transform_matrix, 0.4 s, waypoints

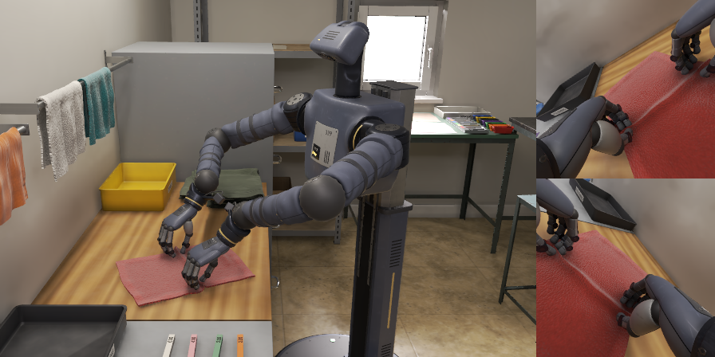R 533 -109 16, 6 9 -99, 97 22 8, 18, tips 15 33 123, 21 66 125, 4 66 125, -13 67 121, -27 68 109. L 523 72 15, 7 -8 -99, -99 13 -8, 4, tips 17 -43 120, 21 -60 123, 4 -63 124, -13 -62 121, -27 -64 110. Base. Camera 883 1256 731, -40 -85 -33, -91 42 1
right matrix: -0.221 0.973 0.062 0.533 0.973 0.215 0.088 -0.109 0.072 0.079 -0.994 0.016; gripper: 0.018; thumb: 0.015 0.033 0.123; index: 0.021 0.066 0.125; middle: 0.004 0.066 0.125; ring: -0.013 0.067 0.121; little: -0.027 0.068 0.109
left matrix: -0.136 -0.988 0.067 0.523 -0.988 0.130 -0.081 0.072 0.072 -0.077 -0.994 0.015; gripper: 0.004; thumb: 0.017 -0.043 0.120; index: 0.021 -0.060 0.123; middle: 0.004 -0.063 0.124; ring: -0.013 -0.062 0.121; little: -0.027 -0.064 0.110
base: 0.000 0.000 0.000

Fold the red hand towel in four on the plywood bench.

right matrix: -0.220 0.974 0.056 0.531 0.973 0.215 0.086 -0.110 0.072 0.074 -0.995 0.013; gripper: 0.031; thumb: 0.015 0.022 0.125; index: 0.021 0.065 0.125; little: -0.028 0.068 0.109
left matrix: -0.135 -0.989 0.063 0.523 -0.988 0.130 -0.081 0.072 0.072 -0.074 -0.995 0.012; gripper: 0.011; thumb: 0.016 -0.035 0.123; index: 0.021 -0.060 0.124; middle: 0.004 -0.062 0.125; ring: -0.013 -0.059 0.121; little: -0.028 -0.061 0.110
